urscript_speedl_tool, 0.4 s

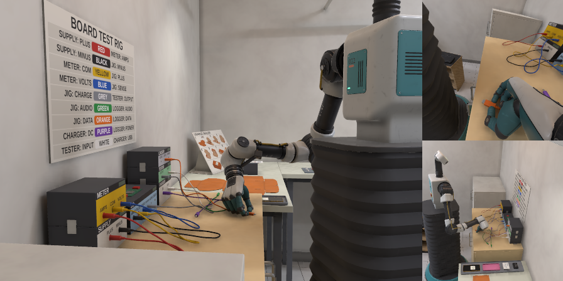R 117 333 1106, 39 90 -19, -43 -1 -90, 2, tips 19 34 106, 18 58 107, 6 43 68, -10 40 60, -21 39 54. Base. Camera 1198, 0 8 100, 100 1 0

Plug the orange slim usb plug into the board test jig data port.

speedl(in_tool([0.018, 0.000, -0.036, 0.00, 0.00, 0.00]), a=5)
rq_move(255)
set_thumb([0.000, -0.004, 0.002])
set_index([0.001, 0.000, 0.000])
set_middle([0.000, 0.000, -0.006])
set_ring([0.000, 0.002, -0.003])
set_little([-0.001, 0.002, -0.004])
set_base([0.000, 0.000, 0.000])
